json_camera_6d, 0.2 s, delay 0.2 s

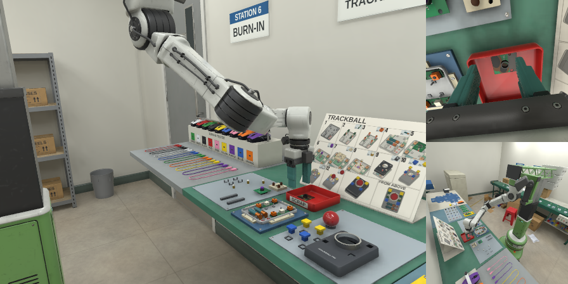R 301 138 1072, 5 98 21, 86 -15 48, 57. Base. Camera 440, -5 -97 -22
{"arm": {"position": [0.301, 0.138, 1.072], "rotation": [-0.500, -0.158, 0.852, 0.865, -0.153, 0.479], "gripper": 0.057}, "base": [0.000, 0.000, 0.000]}

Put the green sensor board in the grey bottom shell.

{"arm": {"position": [0.227, 0.132, 1.103], "rotation": [-0.499, -0.160, 0.852, 0.865, -0.150, 0.479], "gripper": 0.057}, "base": [0.000, 0.000, 0.000]}
